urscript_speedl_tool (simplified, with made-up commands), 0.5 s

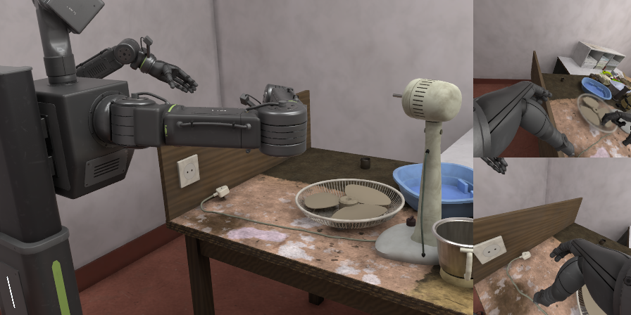R 15 417 1364, -50 86 10, 30 6 95, 66, tips 13 0 104, 20 79 105, 5 79 105, -8 34 55, -18 33 50. L -183 271 1568, 56 60 -56, -60 -17 -78, 81, tips 13 10 103, 18 -89 104, 3 -89 105, -11 -90 102, -24 -88 86. Camera 646, -2 31 95, 100 7 0

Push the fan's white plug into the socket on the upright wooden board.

right: speedl(in_tool([0.045, 0.154, 0.165, 0.27, -0.26, -0.51]), a=5)
right: rq_move(45)
right: set_thumb([0.000, 0.000, 0.000])
right: set_index([0.000, 0.000, 0.000])
right: set_middle([0.000, 0.000, 0.000])
right: set_ring([0.000, 0.000, 0.000])
right: set_little([0.000, 0.000, 0.000])
left: speedl(in_tool([0.000, 0.000, -0.001, 0.00, 0.00, 0.00]), a=5)
left: rq_move(0)
left: set_thumb([0.000, 0.000, 0.000])
left: set_index([0.000, 0.000, 0.000])
left: set_middle([0.000, 0.000, 0.000])
left: set_ring([0.000, 0.000, 0.000])
left: set_little([0.000, 0.000, 0.000])
